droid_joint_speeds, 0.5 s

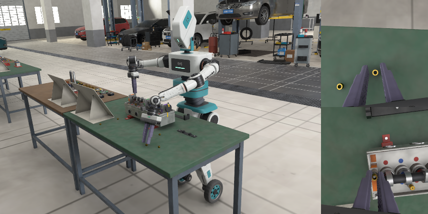R joints 75 64 -61 119 92 -106 -111, 386 -290 189, 0 1 -100, 27 96 1, 12. L joints 83 23 -105 49 79 -53 45, 714 262 30, 41 8 -91, 19 -98 0, 26. Torso joints 388. Base. Camera 1668 1564 763, -61 -73 -30, -76 65 -5

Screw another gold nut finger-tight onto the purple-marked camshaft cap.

[0.00, 0.00, 0.00, 0.00, 0.00, 0.00, 0.00, 1.00, -0.04, -0.02, 0.00, -0.04, -0.02, 0.02, 0.02, 0.81, 0.000, 0.000, 0.000, 0.000]
